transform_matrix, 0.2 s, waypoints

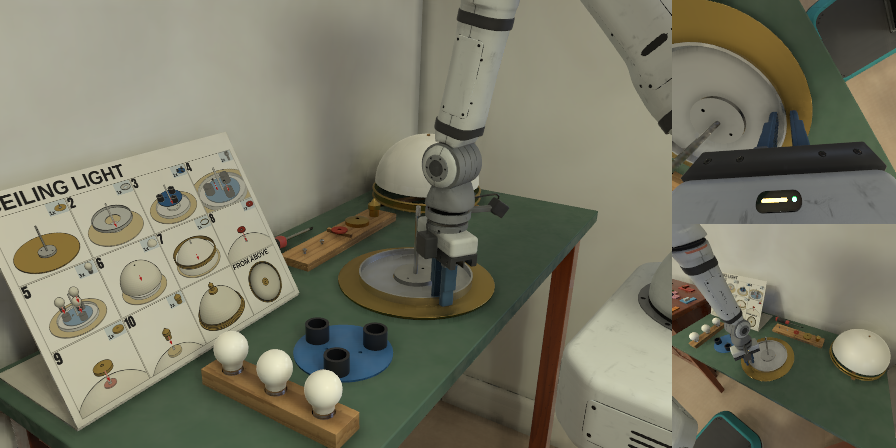R 441 -42 21, 1 0 -100, -88 48 -1, 16. Base. Camera -10 744 497, 61 -70 -37, -76 -65 -1
matrix: -0.483 -0.876 0.013 0.441 -0.876 0.483 -0.003 -0.042 -0.004 -0.013 -1.000 0.021; gripper: 0.016
base: 0.000 0.000 0.000

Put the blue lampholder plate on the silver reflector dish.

matrix: -0.502 -0.865 0.013 0.442 -0.865 0.502 -0.003 -0.038 -0.004 -0.013 -1.000 0.027
